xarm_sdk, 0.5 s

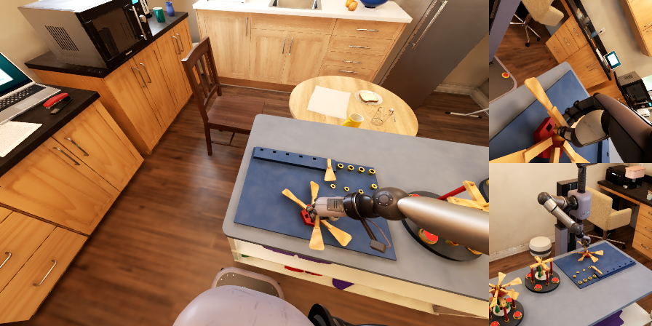R 351 -160 78, 12 -1 -99, 4 100 -1, 7, tips 12 29 104, 20 48 105, 5 48 105, -8 37 47. Base. Camera 121 15 606, 58 14 -81, 23 -97 0
arm.set_servo_cartesian([351.5, -160.1, 77.7, -179.4, 6.9, 177.8])
arm.set_gripper_position(73)
arm.move_thumb(12.1, 28.7, 104.1)
arm.move_index(19.9, 48.1, 105.2)
arm.move_middle(4.5, 48.3, 105.0)
arm.move_ring(-8.5, 36.6, 46.8)
base.move(0.0, 0.0, 0.0)

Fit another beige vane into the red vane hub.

arm.set_servo_cartesian([346.4, -158.9, 65.3, -179.3, 6.6, 177.9])
arm.set_gripper_position(0)
arm.move_thumb(13.1, 39.7, 101.1)
arm.move_index(18.9, 42.1, 103.2)
arm.move_middle(4.5, 42.3, 103.0)
base.move(0.0, -0.2, 0.0)
